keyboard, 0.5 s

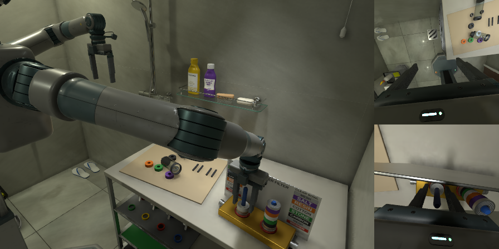R 217 608 615, 0 100 0, 75 0 -66, 55. L -420 233 1082, 0 100 0, 82 0 -57, 128. Base. Camera 678, 0 41 91, 100 -1 0

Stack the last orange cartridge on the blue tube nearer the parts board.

R> r46
